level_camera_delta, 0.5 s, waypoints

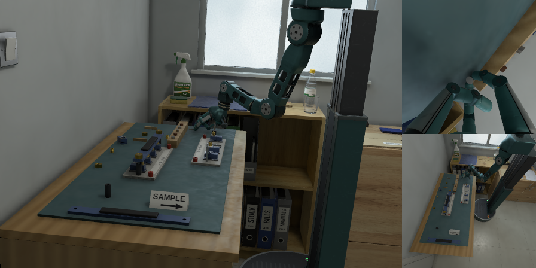R 11 540 1996, -77 64 1, -64 -77 1, 25, tips 0 30 106, 14 8 154, -14 8 154. Base. Camera 1409, 1 27 96, 100 -5 0

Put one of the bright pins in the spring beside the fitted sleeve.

R500492500500499500485i494497497m505497498 B500500500
